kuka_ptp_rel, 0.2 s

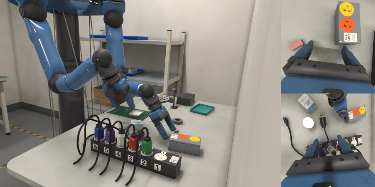R joints -17 23 100 23 -109 88, 540 13 183, 9 41 -91, 86 43 28, 60. L joints -7 9 90 -20 -69 -144, 601 224 37, 51 26 -82, 45 -89 0, 94. Torso joints 680. Base. Camera 1217 -420 471, -77 58 -27, 60 80 4

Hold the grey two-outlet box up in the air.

R: PTP_REL {A1 0.03, A2 0.05, A3 -0.12, A4 0.01, A5 0.04, A6 -0.04}
L: PTP_REL {A1 -2.74, A2 1.54, A3 0.48, A4 -1.80, A5 -3.33, A6 3.37}
